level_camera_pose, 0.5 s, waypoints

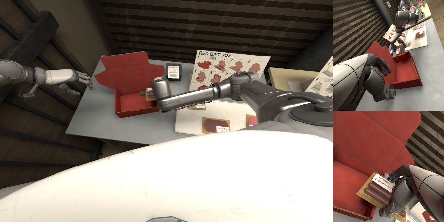R -53 652 424, -4 100 2, -6 -2 100, 85, tips 11 1 134, 25 102 136, 7 102 136, -11 102 131. L -403 521 352, 12 99 7, -84 14 -52, 49, tips 13 -18 134, 25 -84 135, 6 -84 135, -12 -84 131. Base. Head -14 65. Camera 800, 0 91 42, 100 0 0
R487663356496600502494498600085t500500500i500500500m500500500r500500500 L399630338512599507416514448049t500500500i500500500m500500500r500500500 B500500500 E500500

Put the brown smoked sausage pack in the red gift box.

R453671354495600502482497598070t496519500i499490501m500495500r500497500 L399630338512599508416514448050
